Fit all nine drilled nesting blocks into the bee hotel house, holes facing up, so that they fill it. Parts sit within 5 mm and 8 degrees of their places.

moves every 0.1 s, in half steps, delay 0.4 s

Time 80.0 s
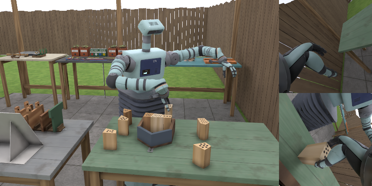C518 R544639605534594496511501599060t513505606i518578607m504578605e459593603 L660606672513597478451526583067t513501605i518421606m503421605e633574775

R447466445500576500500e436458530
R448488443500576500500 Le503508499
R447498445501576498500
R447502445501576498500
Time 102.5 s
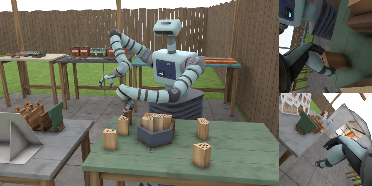C518 R440620658475597502403475506051t513507605i518571606m503571605e457534708 L479646606471594518447500415055t513495605i517427606m504428605e548612587

Lt500485499i500507499m500505499
L504494501
L510484495500492500500t501485499i500509499m500506499
L521468484500480500500
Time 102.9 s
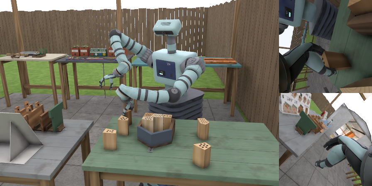C518 R440620658475597502403475506051t513507605i518571606m503571605e457534708 L479646606471594518447500415054t513495605i517429606m504429606e548612587

L541434462502458501500
L563400442502436501500t500486499
L576382430500424500500e612472436
L580380427500420500500
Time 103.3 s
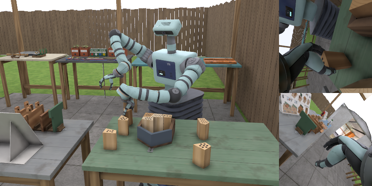C518 R440620658475597502403475506051t513507605i518571606m503571605e457534708 L480644605471594516451500413051t513493605i518429605m504430605e550612586

L579400428502418501500
L577426428503418499500
L575458427503418499500
L575484427500418500500e612486502
